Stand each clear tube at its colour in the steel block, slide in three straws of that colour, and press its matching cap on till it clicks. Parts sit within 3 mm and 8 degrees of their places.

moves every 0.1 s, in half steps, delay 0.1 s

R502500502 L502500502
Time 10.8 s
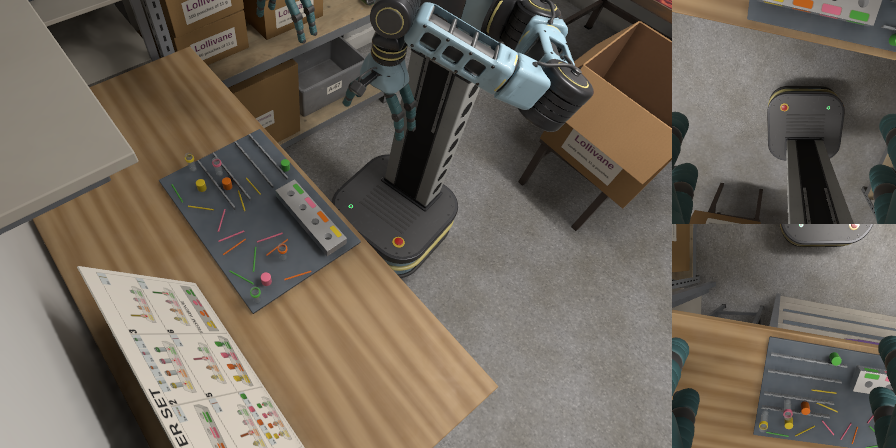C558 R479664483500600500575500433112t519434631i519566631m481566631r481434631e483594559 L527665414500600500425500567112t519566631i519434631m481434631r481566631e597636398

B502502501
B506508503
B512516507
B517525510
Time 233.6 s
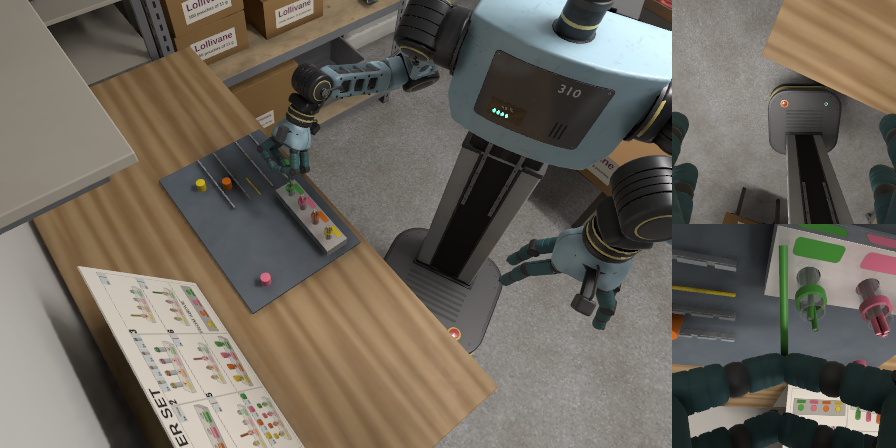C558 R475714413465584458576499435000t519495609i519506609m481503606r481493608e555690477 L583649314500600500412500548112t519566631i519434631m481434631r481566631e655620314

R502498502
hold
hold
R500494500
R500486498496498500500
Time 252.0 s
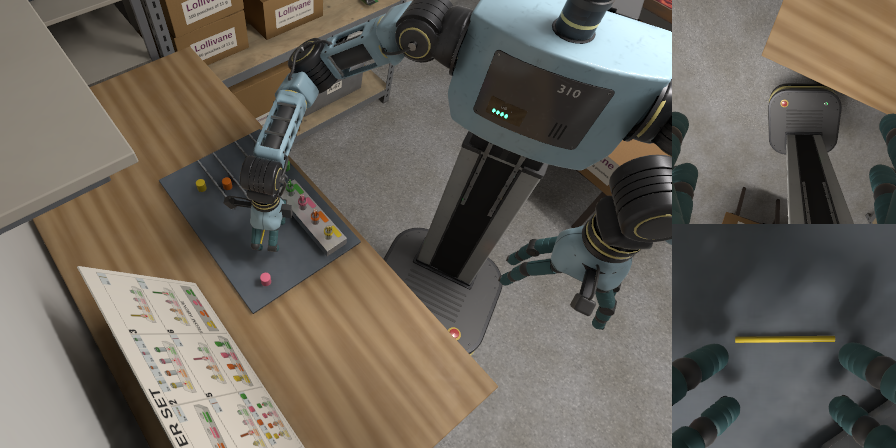C558 R471734386500600500513500599061t519461622i519539622m481537622r481463622e495674459 L583649314500600500412500548112t519566631i519434631m481434631r481566631e655620314

R502480502
hold
hold
hold
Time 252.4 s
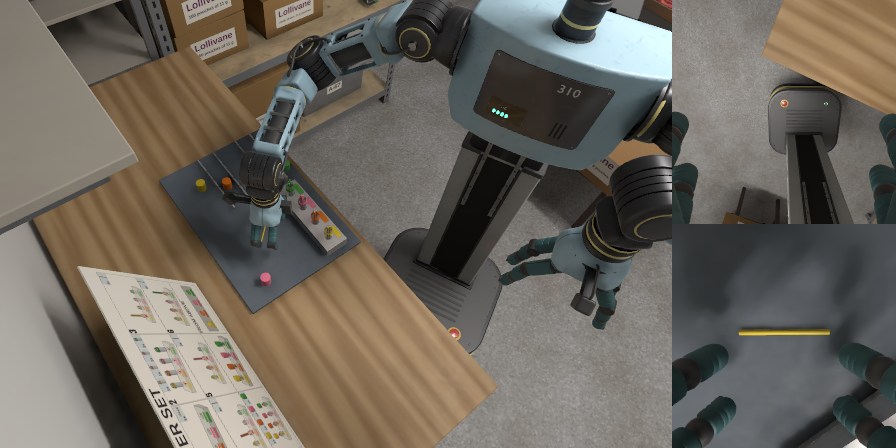C558 R471732386501600500513500599061t519461622i519539622m481539622r481462622e495673459 L583649314500600500412500548112t519566631i519434631m481434631r481566631e655620314

hold
R502490500t500513489i500487489m500487489r500512489
R504484500500502500500
R502484496500516502500t500511489i500489489m500489489r500511489
R500488492500534500500t500508495i500492494m500492494r500508494
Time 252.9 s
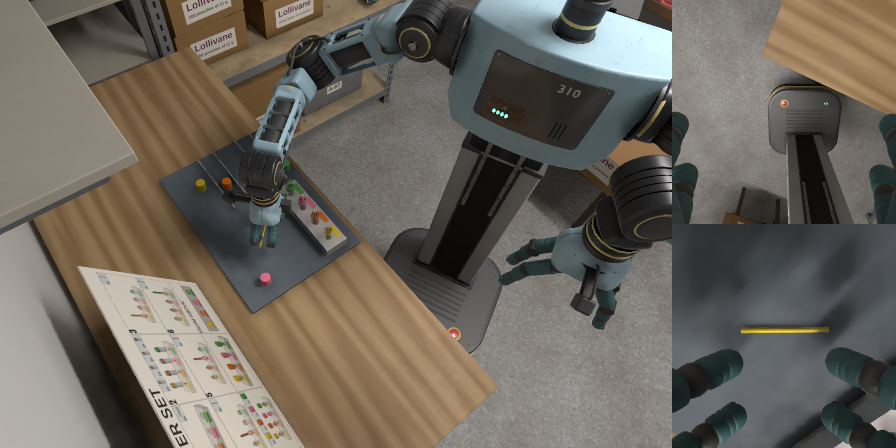C558 R471730386500600500516500599037t519473611i519527612m481527612r481473612e495673459 L583649314500600500412500548112t519566631i519434631m481434631r481566631e655620314

R498494486500558500500t500509498i500492497m500492497r500508497
R496496480500574500500t500509499i500490498m500490498r500510498e516532470
R494498478500586500500t500503499i500497498m500498498r500503498
R492500478500590502500t500504498i500495497m500495497r500505497
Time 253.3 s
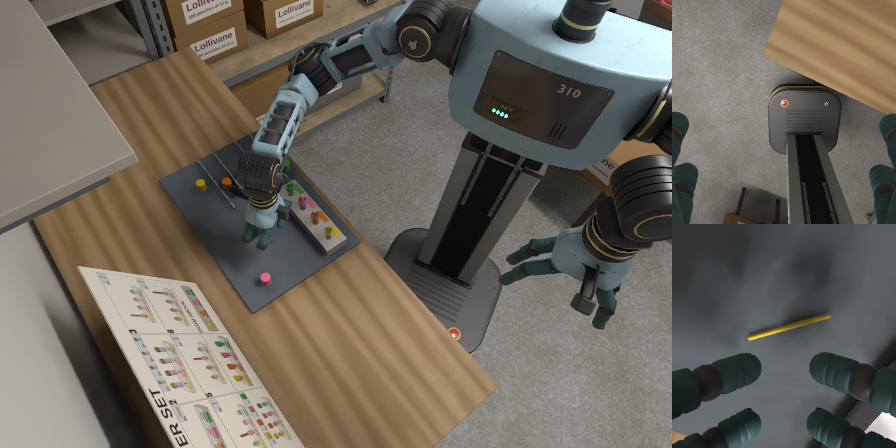C558 R470730383501600499552500586020t519482609i519519609m481519609r481481609e496677455 L583649314500600500412500548112t519566631i519434631m481434631r481566631e655620314

R492502480500592502500t500501500i500499500m500499500r500501500
R490502478500592502500t500503499i500496499m500496499r500504499
R488502480500592500500t500503499i500495498m500495498r500505498e504512468
R486504482500590500500t500501500i500500501m500499500r500501500e494502474
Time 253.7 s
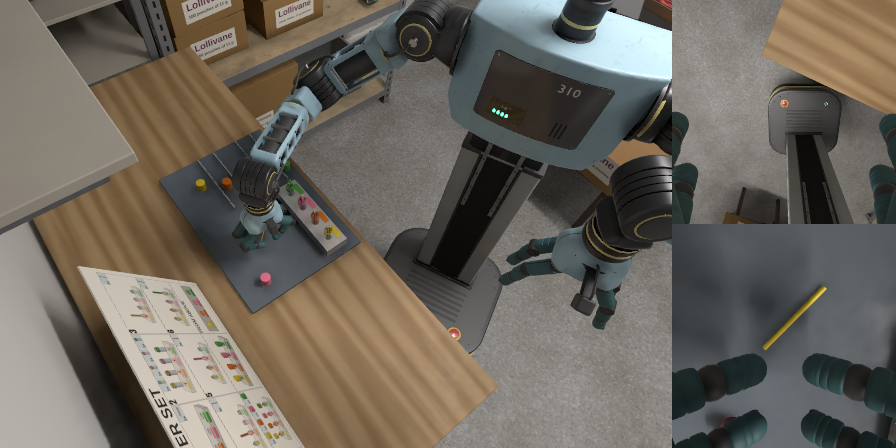C558 R468730379500600500588500547014t519485608i519516607m481516608r481484608e499681449 L583649314500600500412500548112t519566631i519434631m481434631r481566631e655620314

R486508486500588500500t500502500i500498500m500498500r500502500e492496478
R488510488500582502500t500499501i500501502m500501502r500499502
R490510490500568502500t500499501
R492514494500552500500
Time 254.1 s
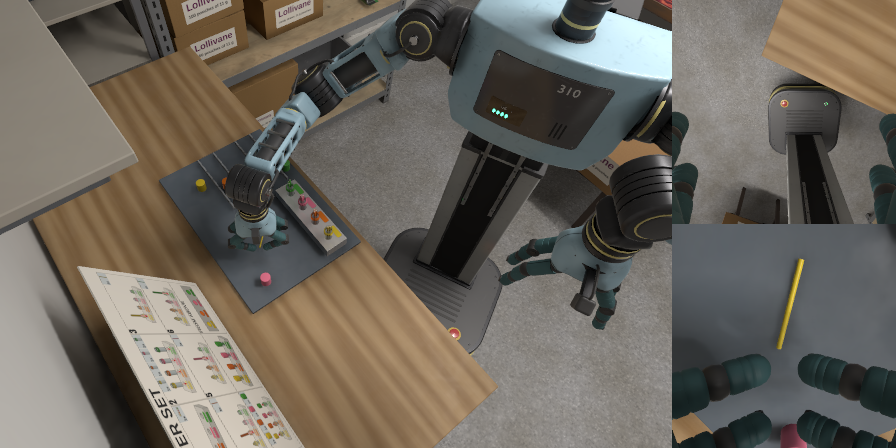C558 R466732377500600500600500501013t519485608i519515608m481515608r481485608e498682446 L583649314500600500412500548112t519566631i519434631m481434631r481566631e655620314

R496516496500532500500
R500518500
R502512502
hold
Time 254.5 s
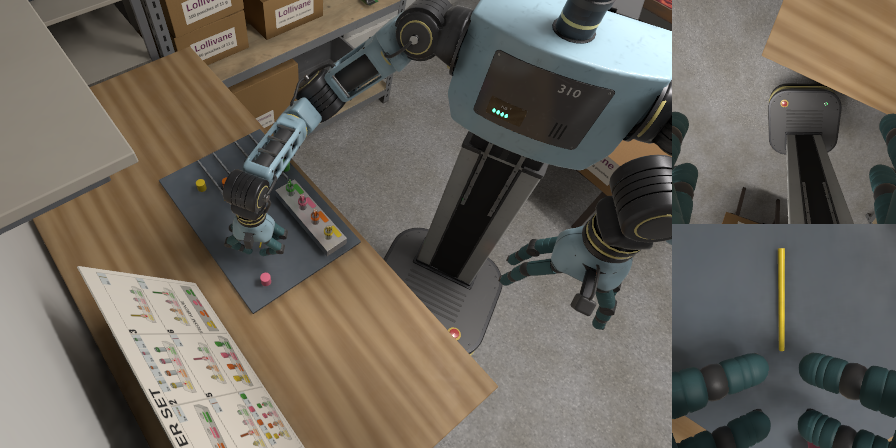C558 R465735376500600500599500487014t519485609i519515609m481515609r481484609e499683445 L583649314500600500412500548112t519566631i519434631m481434631r481566631e655620314

hold
hold
R500512500
R500524498
R500532498498502502500
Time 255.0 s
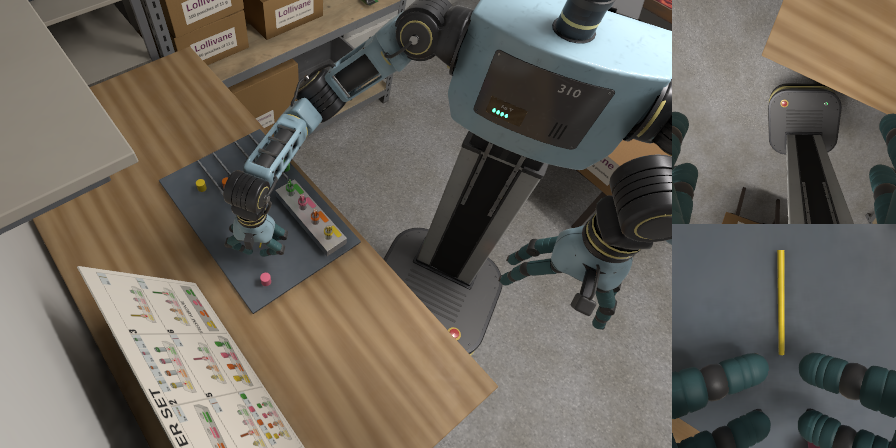C558 R465736376500600500599500487014t519485609i519515609m481515609r481484609e500683444 L583649314500600500412500548112t519566631i519434631m481434631r481566631e655620314

R502530500
R502524502
R502516502500500500500
hold
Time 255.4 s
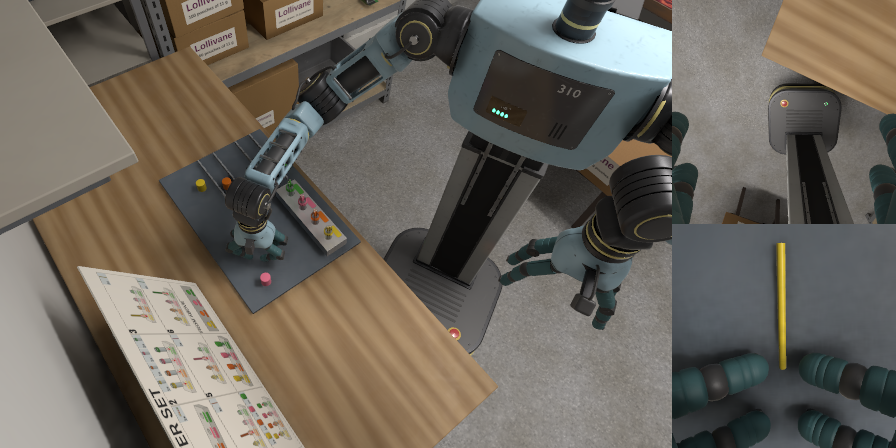C558 R465741376499600500599500486014t519485609i519515609m481515609r481484609e501684444 L583649314500600500412500548112t519566631i519434631m481434631r481566631e655620314

hold
hold
hold
Rt500505500i500496500m500495500r500505500
hold
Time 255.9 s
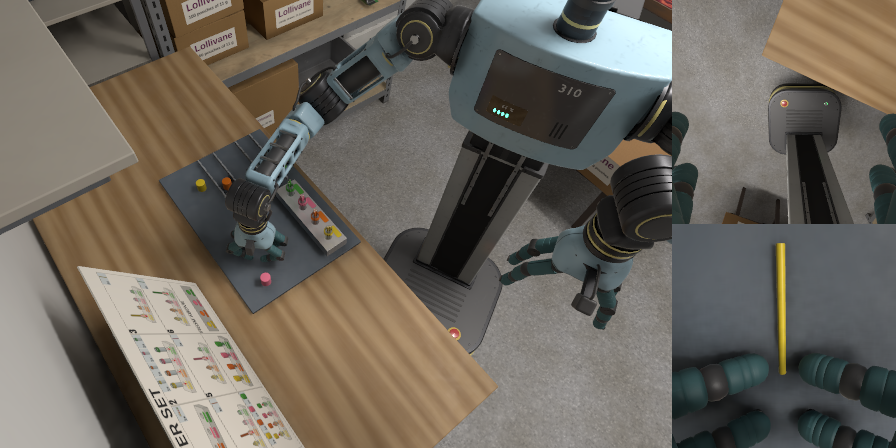C558 R465742376500600500599500487014t519485609i519515609m481515609r481484609e500684444 L583649314500600500412500548112t519566631i519434631m481434631r481566631e655620314

hold
Rt500504501i500496501m500496501r500505501
Rt500504501i500496501m500496501r500504501
Rt500504501i500496501m500496501r500504501
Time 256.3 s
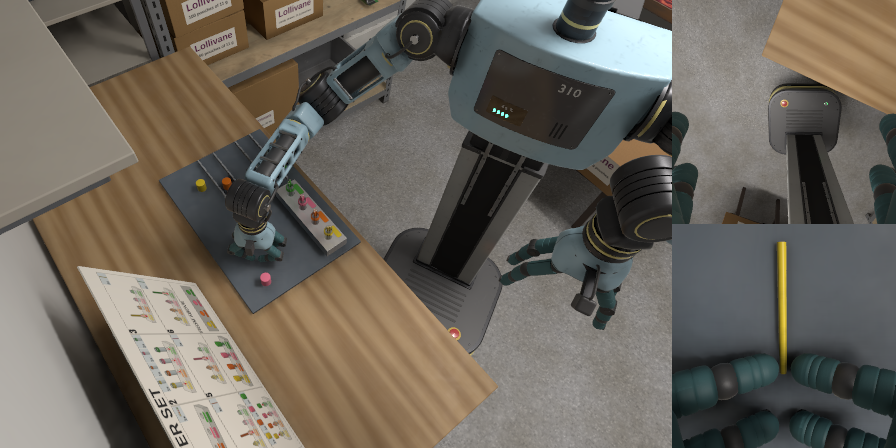C558 R465742376500600500599500487003t519491609i519510609m481510609r481491609e500684444 L583649314500600500412500548112t519566631i519434631m481434631r481566631e655620314

Rt500505500i500495500m500495500r500505500
Ri500495500m500496500
Rt500502499i500496498m500496498r500504498
Rt500502498i500497497m500496497r500504497
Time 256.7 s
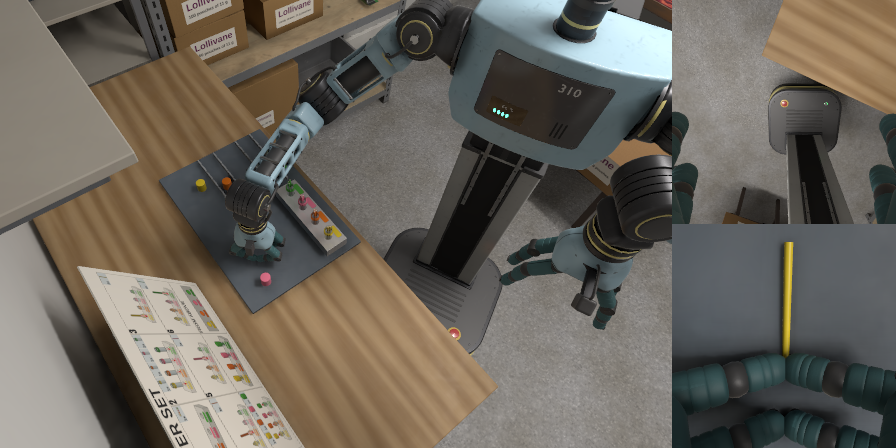C558 R465742376500600500599500487000t519495609i519506609m481506609r481493609e500684444 L583649314500600500412500548112t519566631i519434631m481434631r481566631e655620314

R502502502t500503498i500496497m500495497r500505497
R504496502i500497498
R506474502496500500500t500502499
R508444500490500500500
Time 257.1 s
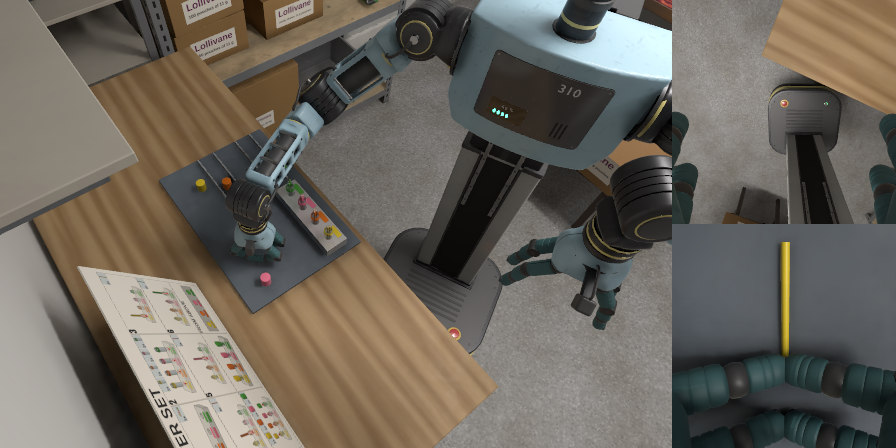C558 R465741376500600499599500487000t519495609i519506608m481506609r481494609e500684444 L583649314500600500412500548112t519566631i519434631m481434631r481566631e655620314

R516410500470500498500e505496548
R530384500444500495500t500503498i500495497m500495496r500506496e527504582
R544374503420498493500m500494496e559516605
R550376509406498493500i500494496m500493495r500507495e597530609
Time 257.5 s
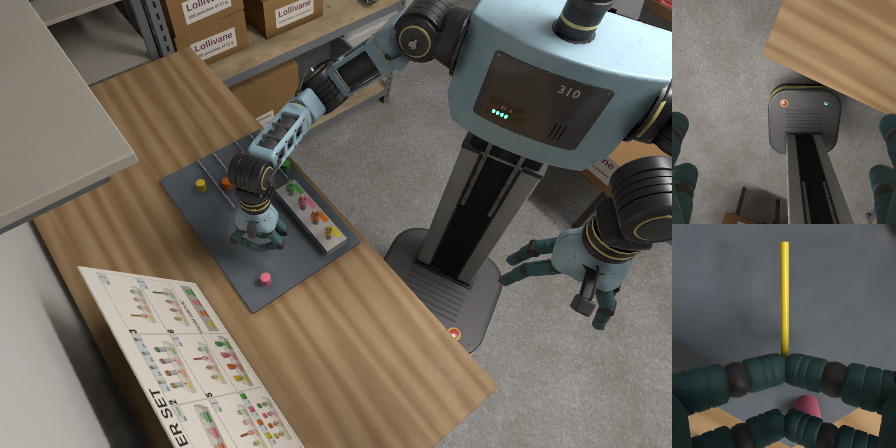C558 R469724374502596473599495487000t519495608i519506608m481506609r481494609e504684456 L583649314500600500412500548112t519566631i519434631m481434631r481566631e655620314

R554390517400498495500t500504497e631542594
R556404525398498495500i500493495m500492494r500508494e657546574
R560418531396498499500t500505497e677542550
R564432537396496501500t500505496i500492494m500491493r500509493e684534524
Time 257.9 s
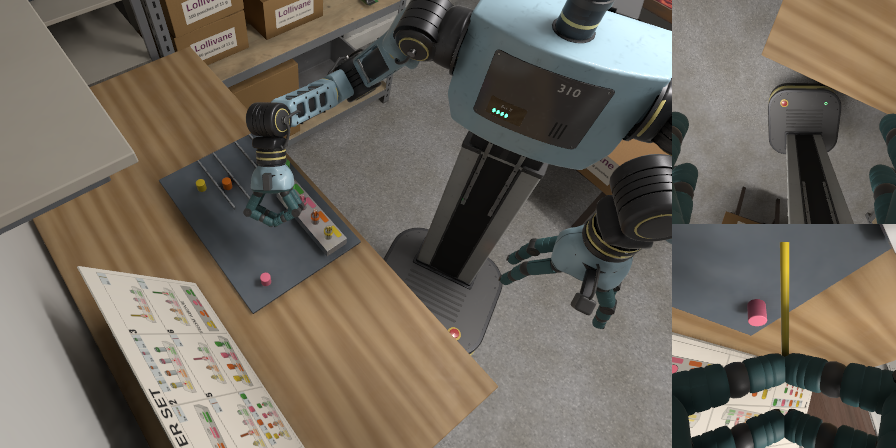C558 R479707376506566425599486496000t519496608i519506608m481505609r481495609e528691470 L583649315500600500412500548112t519566631i519434631m481434631r481566631e655620314

R570446539396496503500e688526496
R578458541396498507500t500506495i500491492m500490492r500510492e682516466
R588474531410500511500e663504454
R598488513436500517500i500490491m500489491r500511491e640490460
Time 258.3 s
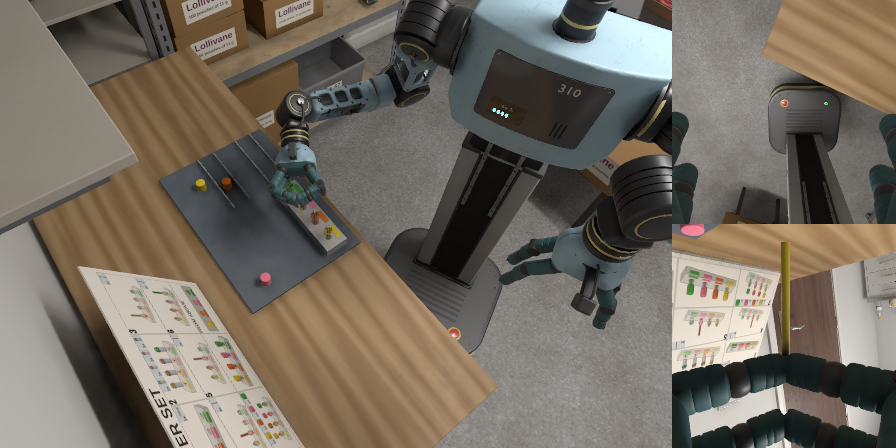C558 R492698382506515401599490505000t519496608i519506609m481505609r481495609e558695467 L583649314500600500412500548112t519566631i519434631m481434631r481566631e655620314

R592502499462500518500e598480483
R568510493482498514500t500507494i500488490m500488490r500512490e558480501
R540516496492498510500e526486508
R518520500t500508494i500487489m500487489r500513489
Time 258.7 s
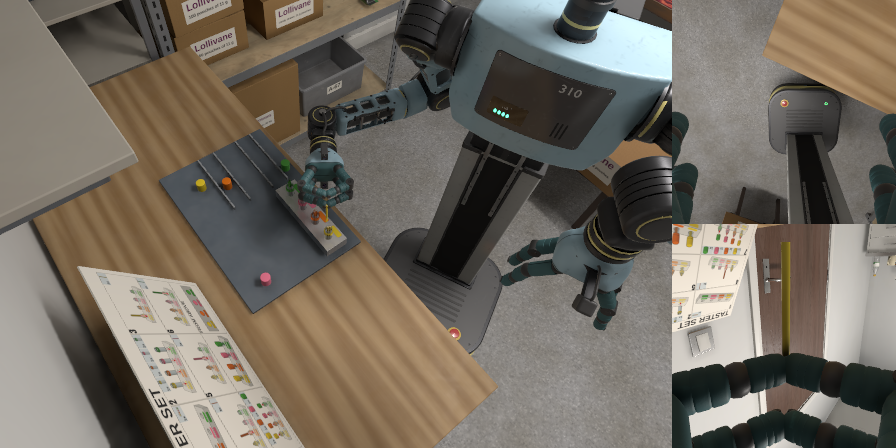C558 R504699381506500400600500506000t519496608i519506609m481505609r481495609e571692466 L583649314500600500412500548112t519566631i519434631m481434631r481566631e655620314

R506518502
Rt500508493i500486488m500486488r500514488
hold
Rt500509493i500485487m500486487r500514487
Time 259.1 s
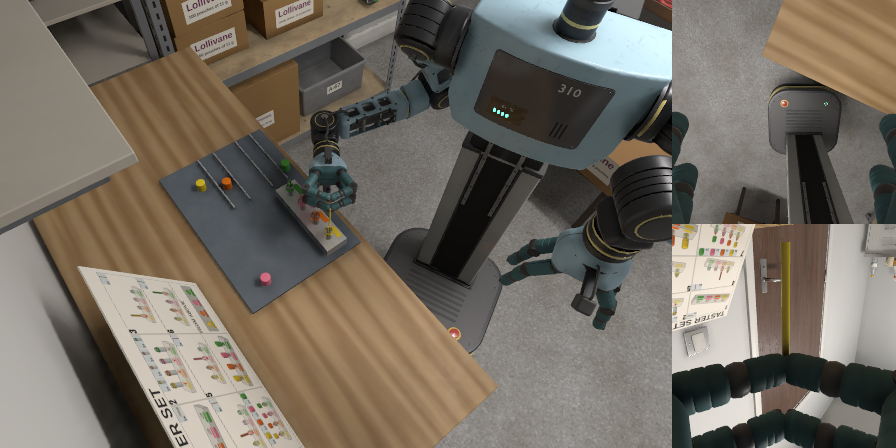C558 R505701381506500400600501506000t519496608i519506609m481505609r481495609e571691466 L583649314500600500412500548112t519566631i519434631m481434631r481566631e655620314

hold
Rt500510492i500485485m500485486r500515486
hold
hold
R500500502
R498500502
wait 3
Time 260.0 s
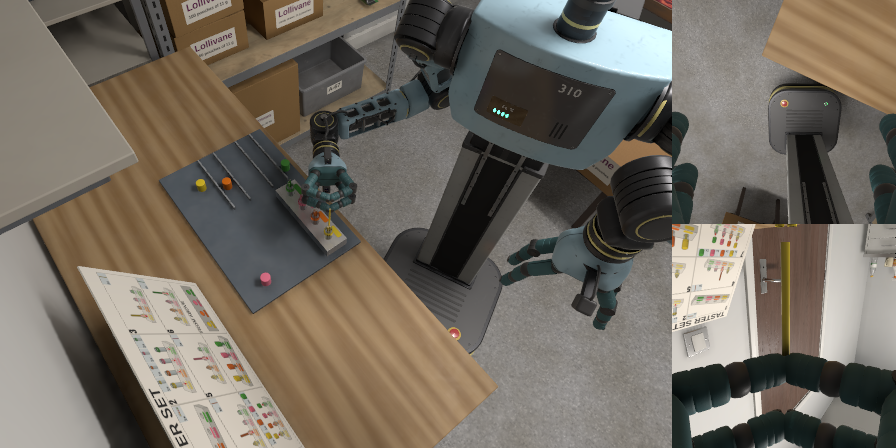C558 R504701381506500400600501506000t519496608i519506609m481505608r481495609e571692466 L583649314500600500412500548112t519566631i519434631m481434631r481566631e655620314

hold
R500502506500500498500
R500504510
R498506512502500498500
R500508508
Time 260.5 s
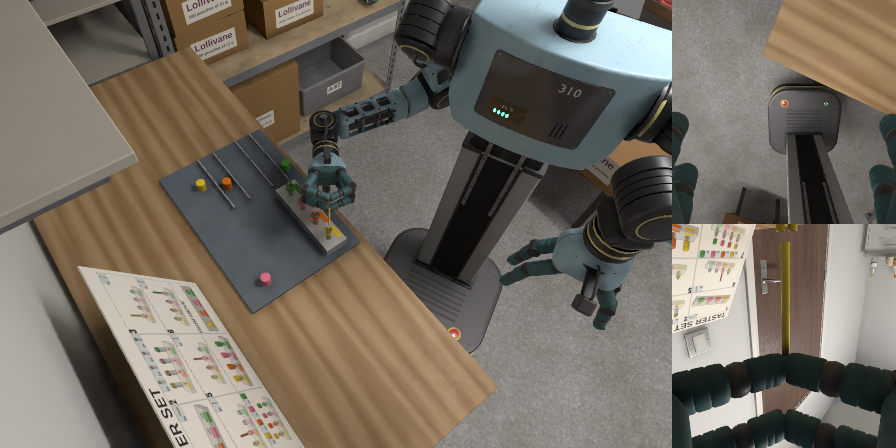C558 R504702382506500400600500506000t519496608i519506609m481505608r481495609e571691466 L583649314500600500412500548112t519566631i519434631m481434631r481566631e655620314

R500512504
R502514500
R502514496
R502512498
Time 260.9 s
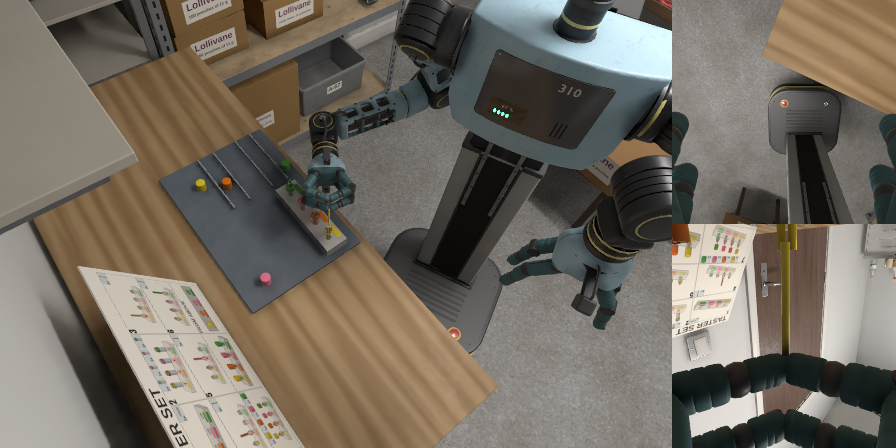C558 R504704382506500400600500506000t519496608i519506609m481505608r481495609e570692466 L583649314500600500412500548112t519566631i519434631m481434631r481566631e655620314

R500512500
R500512502
R502514502
R502514502
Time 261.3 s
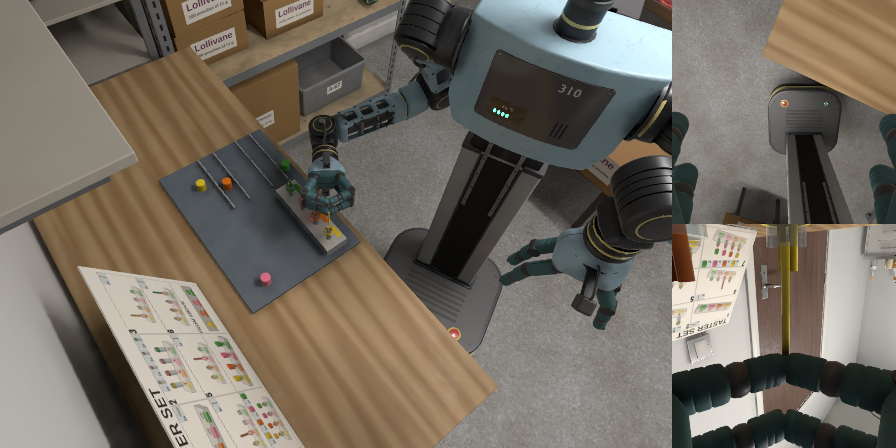C558 R504706382506500400600500506000t519496608i519506609m481505608r481495609e570692466 L583649314500600500412500548112t519566631i519434631m481434631r481566631e655620314

R502514502i500484484
R502514502
R502514502
R502514502
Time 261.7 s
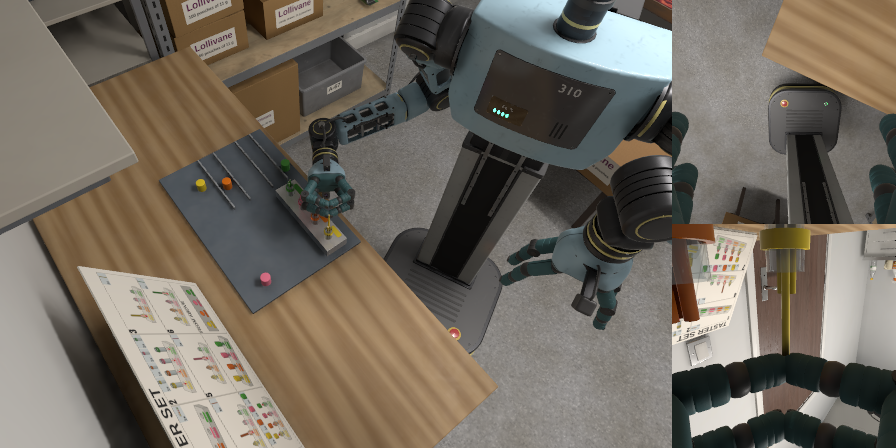C558 R504709382506500400600500506000t519496608i519506609m481505608r481495609e570692465 L583649314500600500412500548112t519566631i519434631m481434631r481566631e655620314

R500514502
R500514504
R500514504
R502514502
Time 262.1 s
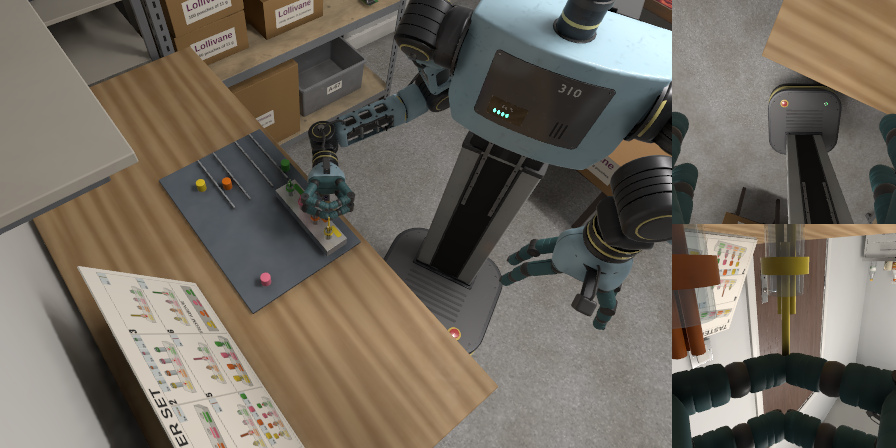C558 R504711382506500400600499506000t519496608i519506609m481505608r481495609e570693465 L583649314500600500412500548112t519566631i519434631m481434631r481566631e655620314

R502514502
R502512502
R500508502
hold
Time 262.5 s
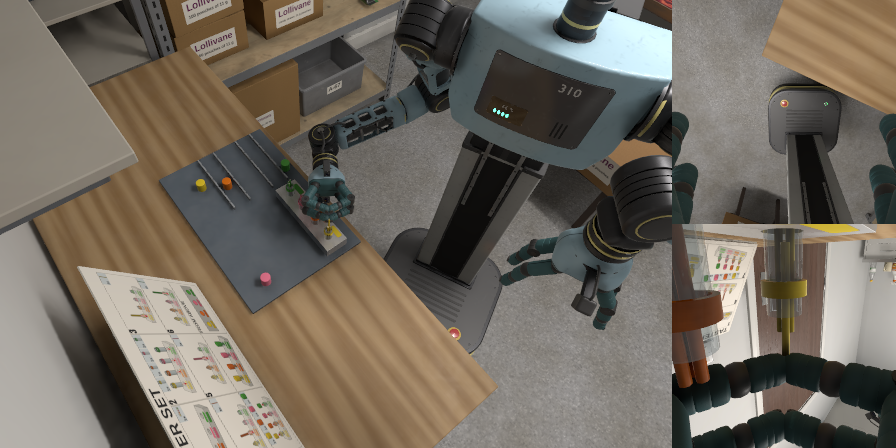C558 R504713382506500400600499506000t519496608i519506609m481505608r481495609e569693464 L583649314500600500412500548112t519566631i519434631m481434631r481566631e655620314

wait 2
Rt500506495i500489490m500489491r500511491
Rt500502499i500497498m500497498r500503498
Rt500498500i500502500m500502500r500498500
Rt500496500i500504500m500504500r500496500
Rt500492500i500507500m500506500r500494500
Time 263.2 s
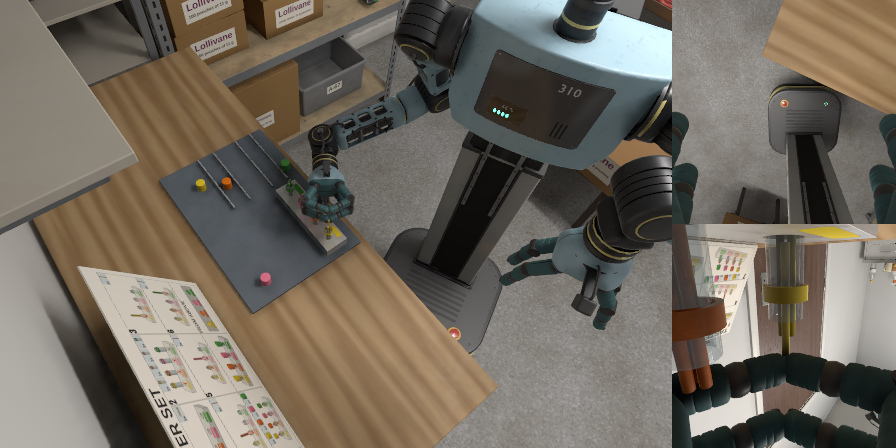C558 R504714382506500400600500506000t519495608i519506609m481507609r481493609e569693464 L583649314500600500412500548112t519566631i519434631m481434631r481566631e655620314

Rt500490500i500509500m500508500r500492500
hold
Ri500504500
hold
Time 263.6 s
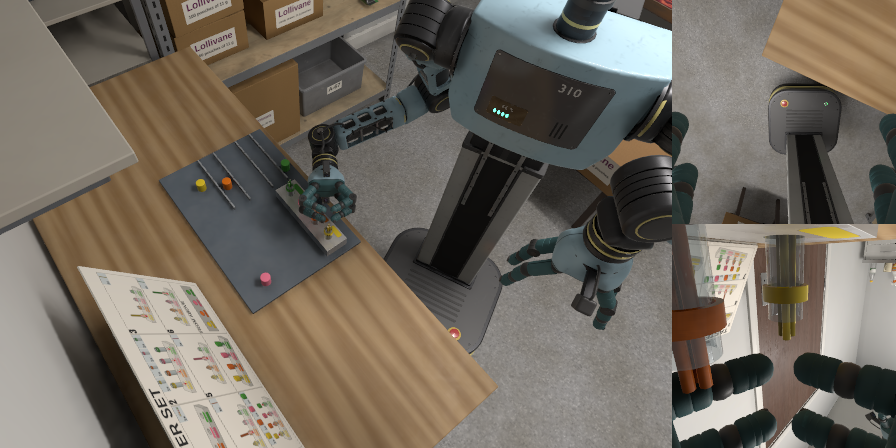C558 R504714382506500400600500506013t519485608i519515609m481514609r481486609e569693464 L583649314500600500412500548112t519566631i519434631m481434631r481566631e655620314

Rt500500501m500501500r500499500
hold
R502496502
R502494502
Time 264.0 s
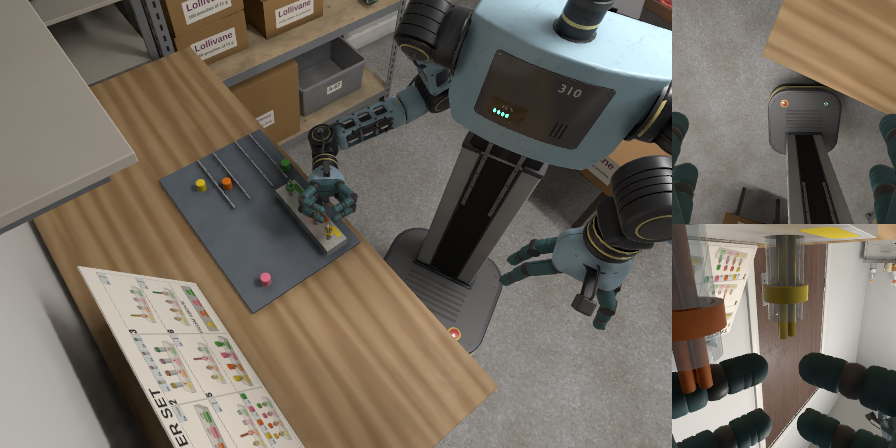C558 R504714382506500400600500506014t519485609i519515609m481515609r481485609e569693464 L583649314500600500412500548112t519566631i519434631m481434631r481566631e655620314

R502492502
hold
hold
hold
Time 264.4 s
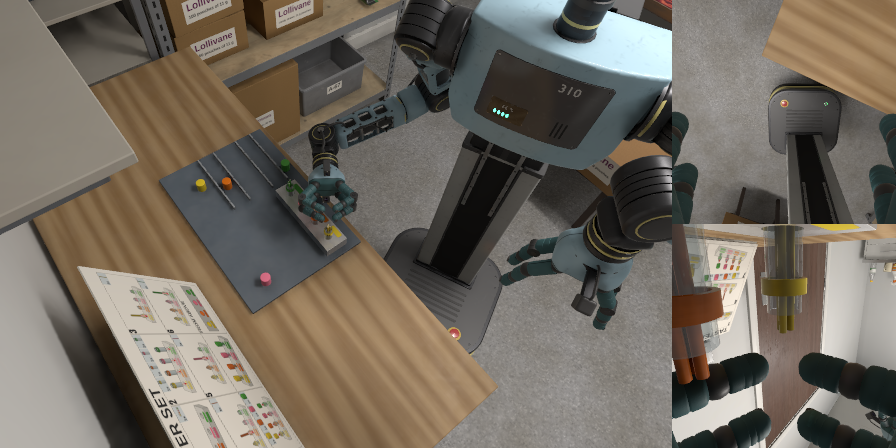C558 R504713382506501400600500506014t519485609i519515609m481515609r481485609e569693465 L583649314500600500412500548112t519566631i519434631m481434631r481566631e655620314

R500488502
R500474502
R500452502
R502432502
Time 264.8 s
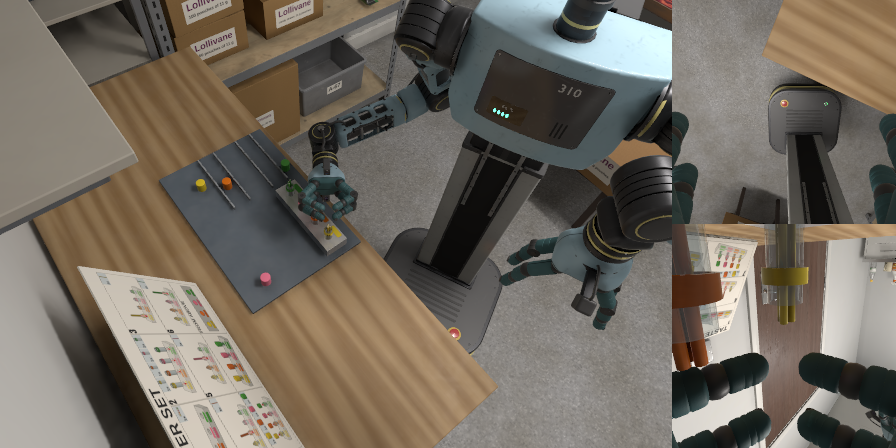C558 R504710382506501400600499506014t519485609i519515609m481515609r481485609e570692466 L583649314500600500412500548112t519566631i519434631m481434631r481566631e655620314

R502424502e508492510
R502426500
R502442500
R500458502
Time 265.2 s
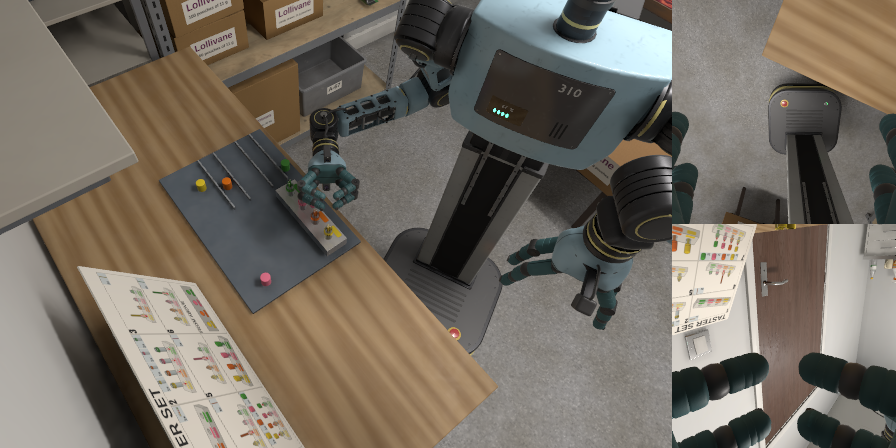C558 R504698382506501400600499506014t519485609i519515609m481515609r481485609e571691468 L583649314500600500412500548112t519566631i519434631m481434631r481566631e655620314

R500476502
R500488502
hold
hold
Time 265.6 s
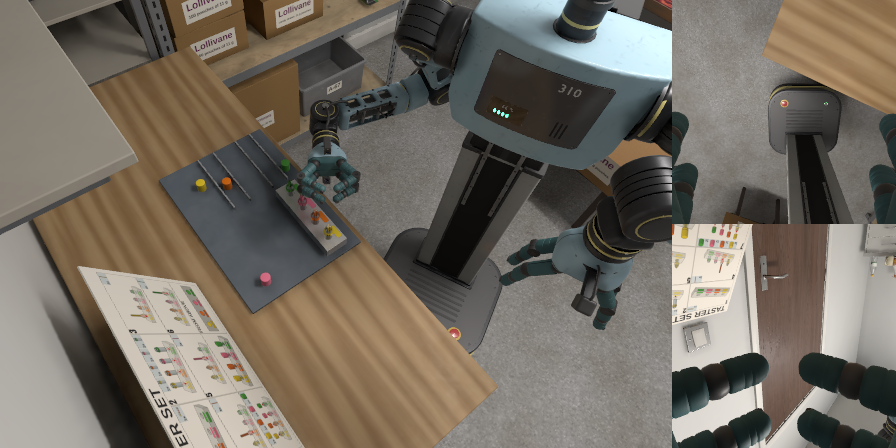C558 R504694382506501400600500506014t519485609i519515609m481515609r481485609e571690468 L583649314500600500412500548112t519566631i519434631m481434631r481566631e655620314

hold
Rt500499500m500501500
Rt500494507i500506507m500506507r500494507
Rt500480518i500521519m500521519r500479519
Rt500463521i500539522m500539522r500461522
Rt500458514i500541516m500541516r500459516
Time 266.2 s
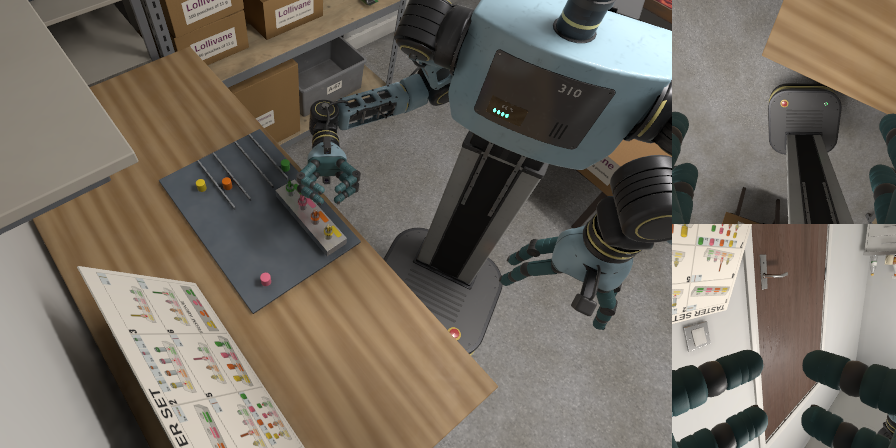C558 R504694382506500400600500506036t519473622i519525620m481525621r481475621e571691468 L583649314500600500412500548112t519566631i519434631m481434631r481566631e655620314

Rt500470506i500535506m500534506r500465506
Ri500520500r500480500
Rt500493500
Rt500497499
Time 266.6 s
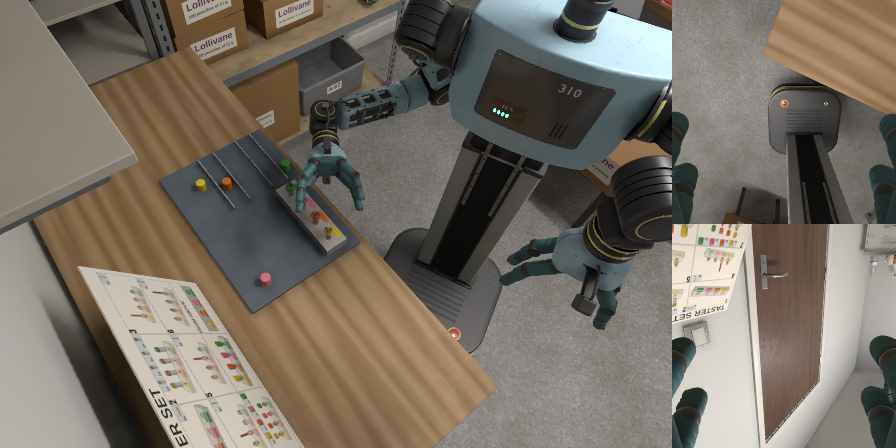C558 R504694382506500400600500506111t519437632i519564631m481564632r481436632e571691468 L583649314500600500412500548112t519566631i519434631m481434631r481566631e655620314

R502496502
R502486502
R500472502
R500452502
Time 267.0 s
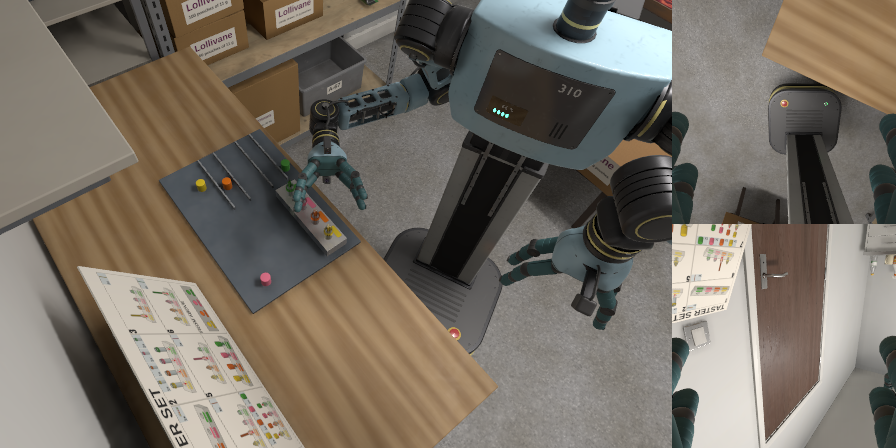C558 R504693382506501400600499506112t519434631i519566631m481566631r481434631e570690469 L583649314500600500412500548112t519566631i519434631m481434631r481566631e655620314

R500438502
R502442502
R502454502
R502472502
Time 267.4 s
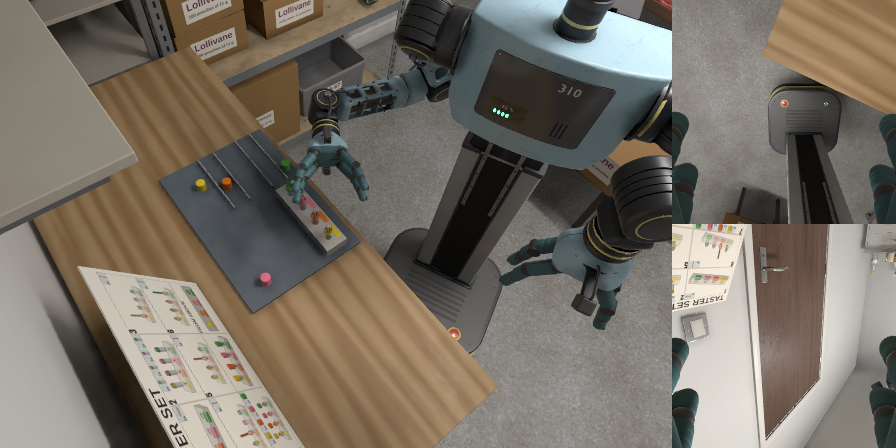C558 R504684382506501400600499506112t519434631i519566631m481566631r481434631e569690471 L583649314500600500412500548112t519566631i519434631m481434631r481566631e655620314

hold
hold
hold
hold
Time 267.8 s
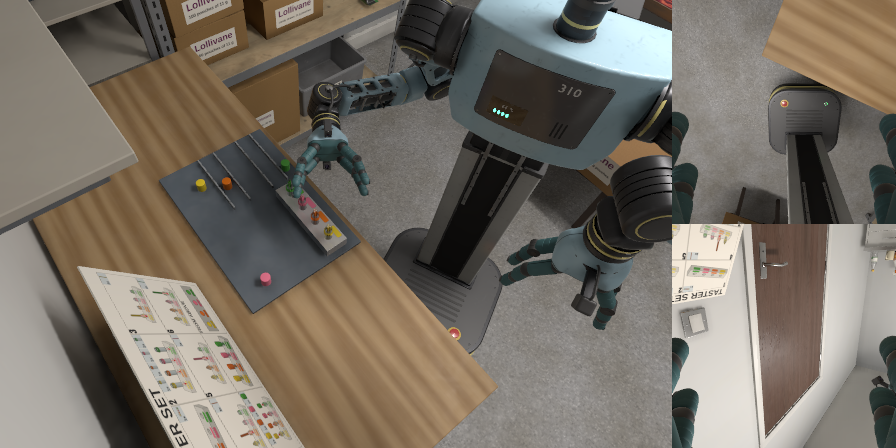C558 R504682382506501400600499506112t519434631i519566631m481566631r481434631e569690471 L583649314500600500412500548112t519566631i519434631m481434631r481566631e655620314

hold
R502508504506496500500e494504500
R500530514522488502500e474504510
R492562534548478503500e442502529
R473590562576472505500e407496545
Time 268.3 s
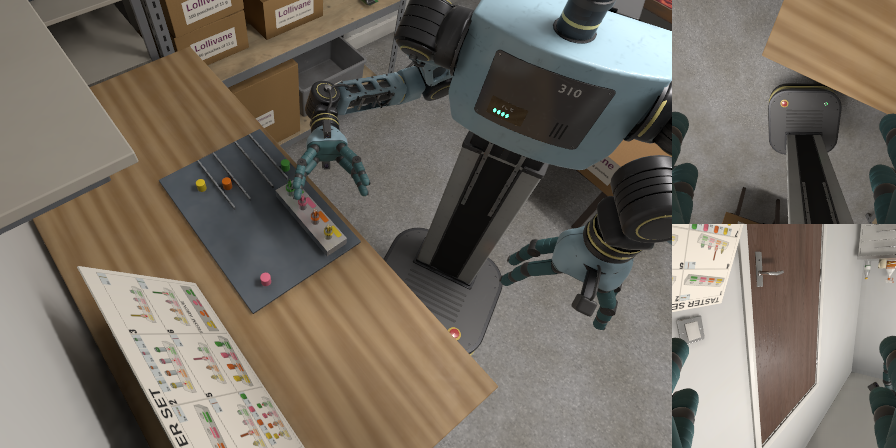C558 R504686384512511401599499512112t519434631i519566631m481566631r481434631e565690473 L583649314500600500412500548112t519566631i519434631m481434631r481566631e655620314

R443604601604474505500e375486553
R406596637624486507500e353474556
R370564666634506508500e341460550
R350518674630526514500e342448538
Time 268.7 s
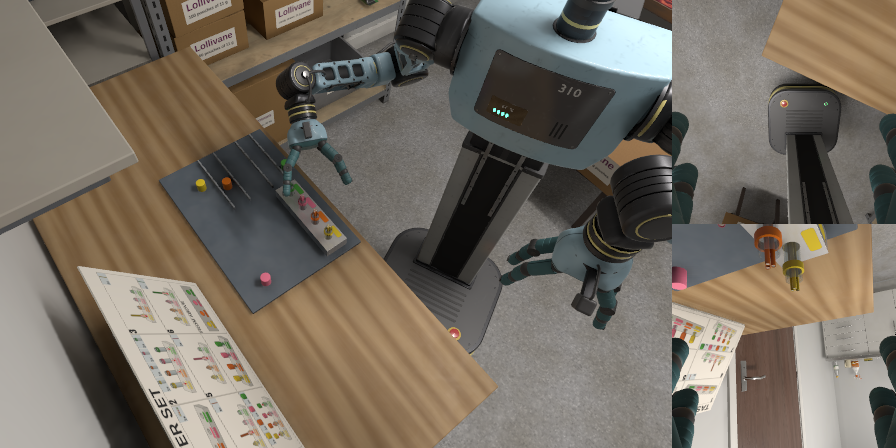C558 R492704404520568429598491520112t519434631i519566631m481566631r481434631e544687481 L583649314500600500412500548112t519566631i519434631m481434631r481566631e655620314

R350474664616540519500e356442526
R372446635592544521500e382444513
R409442595566536519500e414454507
R449458555538524514500
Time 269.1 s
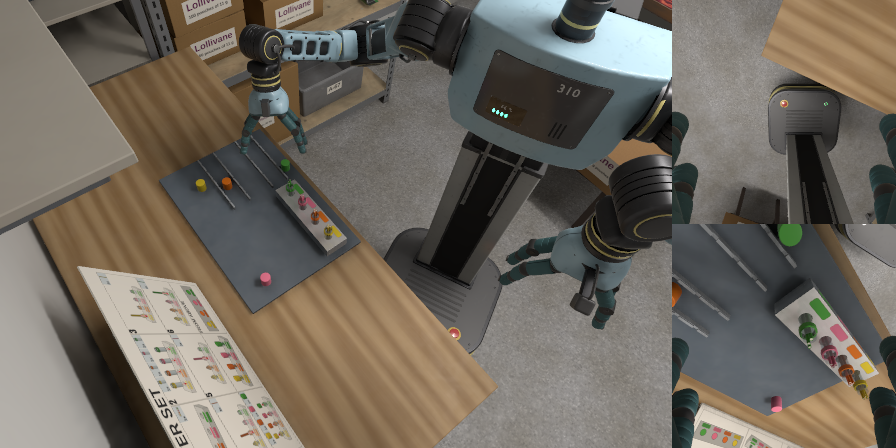C558 R469699429502597475600496494112t519434631i519566631m481566631r481434631e523678485 L583649314500600500412500548112t519566631i519434631m481434631r481566631e655620314

hold
hold
hold
R502498502502500500500
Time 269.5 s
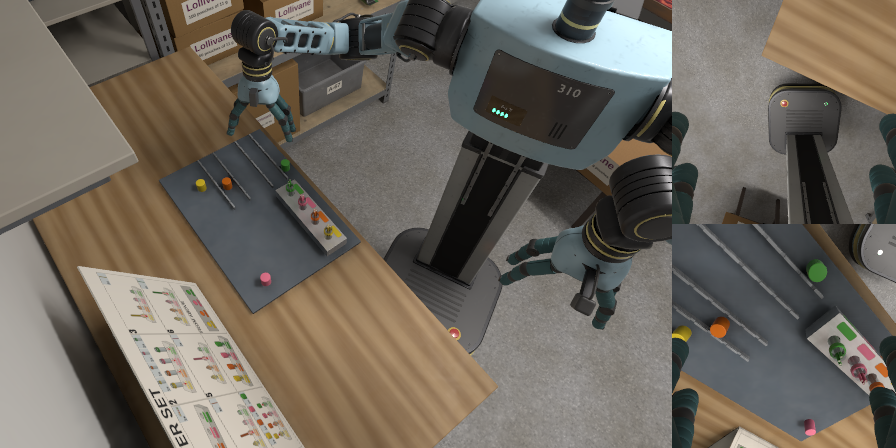C558 R466697432498598482599500488112t519434631i519566631m481566631r481434631e521676485 L583649314500600500412500548112t519566631i519434631m481434631r481566631e655620314

hold
R500500500t500507500i500492500m500493500r500507500
R492504496502502500500t500513500i500487500m500488500r500512500
R478510492504506500500t500512500e476478504
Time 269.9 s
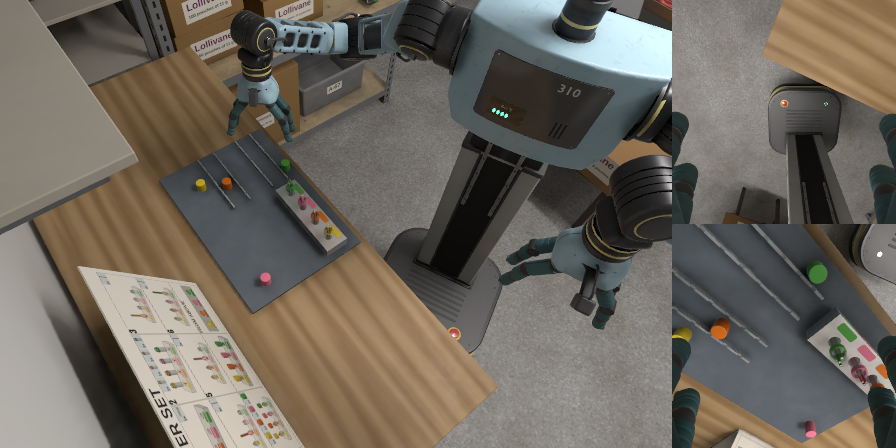C558 R465697432498599483599500488104t519440631i519560631m481560632r481439632e520676485 L583649314500600500412500548112t519566631i519434631m481434631r481566631e655620314

R452520483506510498500t500512500i500489500m500490500r500511500e450454507
R428532471510516498500t500512500i500488500m500490500r500511500e426436501
R400548459512520496500t500512500i500488500m500489500r500511500e404434475
R381560451514522498500t500512500i500488500m500490500r500511500e393434451
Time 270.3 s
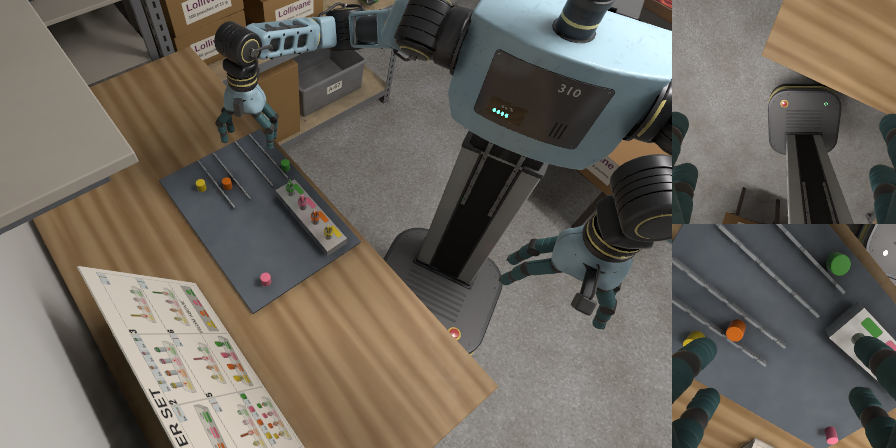C558 R455703428500599488598498481075t519456631i519547631m481548632r481452632e509667484 L583649315500600500412500548112t519566631i519434631m481434631r481566631e655620314

R371570447514524498500t500512500i500488500m500490500r500511500
R373574451514524500500t500512500i500488500m500489500r500511500
R390572463512522504500t500511500i500488500m500489500r500511500e413440413
R406564477510520506500t500505500i500490500m500489500r500512500e439468415
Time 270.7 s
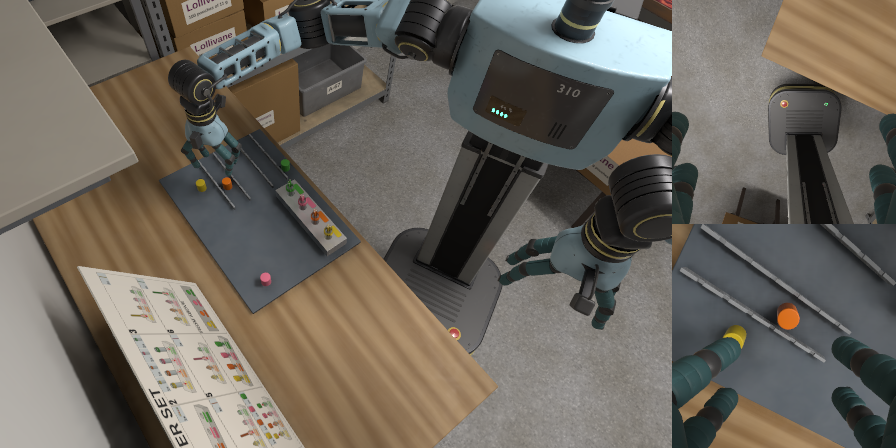C558 R434716419503600497595496468048t519469631i519534631m481537632r481464632e491655471 L582649314500600500412500548112t519566631i519434631m481434631r481566631e655620314

R432554487508516506500t500504500i500495500m500490500r500505500
R454548491i500496500m500494500r500505500
R476540492t500503499i500497499m500497499r500503499
R490530494t500507499i500489498m500491498r500511498
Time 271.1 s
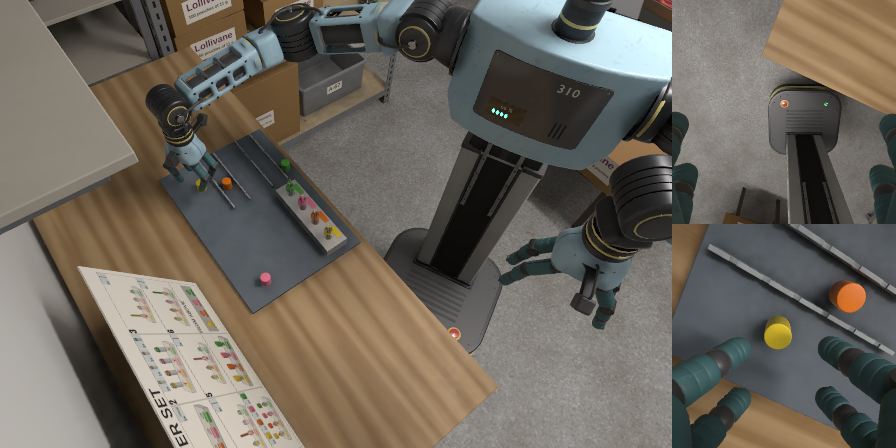C558 R425725417502600501592499462038t519473631i519528631m481528632r481471632e486657460 L583649314500600500412500548112t519566631i519434631m481434631r481566631e655620314

R498518496t500501500i500499500m500498500r500503500
Rt500499500
hold
Rt500498500m500502500r500498500
